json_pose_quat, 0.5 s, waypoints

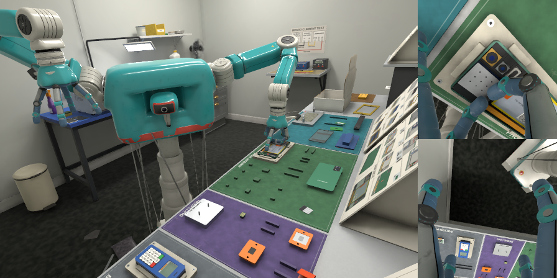R 370 -296 289, 1 0 -100, 0 100 0, 126, tips 0 -73 123, 72 0 123, 0 72 123, -72 0 123. L 278 408 18, 0 -2 -100, 85 53 -1, 5, tips 0 9 110, 86 0 116, 0 -9 109, -87 0 116. Base. Camera 1071 -145 447, -88 29 -39, 34 94 -7
{"right": {"position": [0.370, -0.296, 0.289], "rotation": [0.005, 0.000, 1.000, 0.001], "gripper": 0.126, "thumb": [0.000, -0.073, 0.123], "index": [0.072, 0.000, 0.123], "middle": [0.000, 0.072, 0.123], "ring": [-0.072, 0.000, 0.123]}, "left": {"position": [0.278, 0.408, 0.018], "rotation": [0.002, 0.487, 0.874, -0.009], "gripper": 0.005, "thumb": [0.000, 0.009, 0.110], "index": [0.086, 0.000, 0.116], "middle": [0.000, -0.009, 0.109], "ring": [-0.087, 0.000, 0.116]}, "base": [0.000, 0.000, 0.000]}

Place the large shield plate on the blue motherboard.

{"left": {"position": [0.272, 0.418, 0.025], "rotation": [0.002, 0.480, 0.877, 0.003], "gripper": 0.014, "thumb": [0.000, 0.015, 0.111], "index": [0.095, 0.000, 0.110], "middle": [0.000, -0.015, 0.111], "ring": [-0.095, 0.000, 0.110]}}
